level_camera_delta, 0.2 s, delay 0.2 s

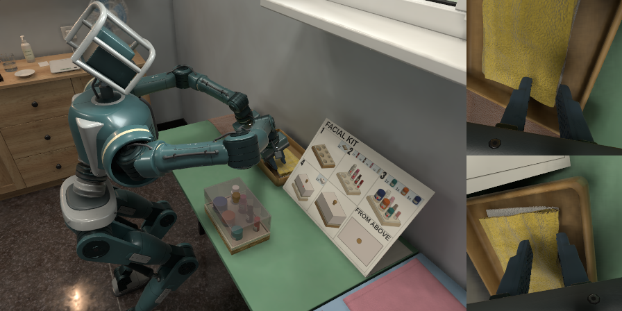R 179 760 997, 34 92 19, -82 39 -42, 28. L 96 762 1163, 35 92 19, -82 39 -41, 29. Base. Camera 823, 0 59 81, 100 -1 0

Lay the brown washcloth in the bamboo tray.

R493460523494500511506 L494461524494500511505 B500500500
